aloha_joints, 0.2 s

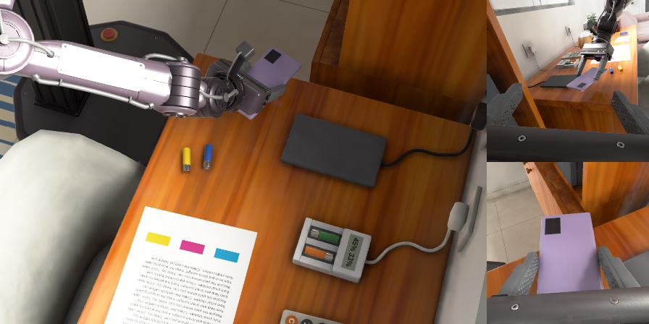R joints 31 59 -64 86 -32 20 -147, 482 -191 70, 27 74 -62, 94 -35 0, 73. L joints 22 71 -80 110 19 32 -154, 393 107 190, 43 -90 -7, -86 -39 -33, 110. Torso joints 789. Camera 724 -1030 1333, -15 46 -88, 95 32 0
[0.392, 1.235, -1.401, 1.922, 0.336, 0.561, -2.692, 1.00, 0.542, 1.038, -1.114, 1.507, -0.555, 0.351, -2.570, 0.67, 0.789]

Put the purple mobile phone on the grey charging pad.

[0.392, 1.235, -1.402, 1.923, 0.336, 0.561, -2.693, 1.00, 0.484, 1.046, -1.060, 1.539, -0.452, 0.259, -2.458, 0.58, 0.789]
